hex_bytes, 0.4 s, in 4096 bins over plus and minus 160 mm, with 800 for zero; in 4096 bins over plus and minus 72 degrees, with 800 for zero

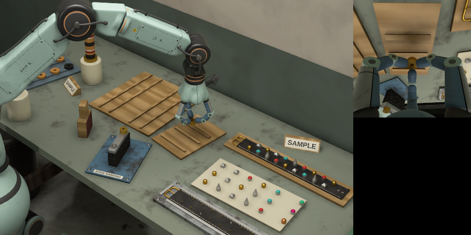R 72 1064 1468, -1 100 0, 23 0 -97, 18, tips 0 -17 132, 15 9 132, -14 8 132. Base. Camera 1133, 1 58 81, 100 -2 0

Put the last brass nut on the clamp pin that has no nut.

5F389C73E80180063AFAA8008008008008008008047F37F2800800800
